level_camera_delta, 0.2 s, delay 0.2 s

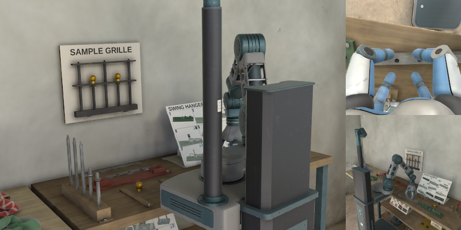R 240 532 1703, 0 100 0, -100 0 3, 59, tips 0 -39 158, 39 0 158, 0 39 158, -39 0 158. Base. Camera 600, 0 19 98, 100 2 0

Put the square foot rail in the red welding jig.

R510513513500500500499t500499500i500500500m500500500r500500500 B500500500
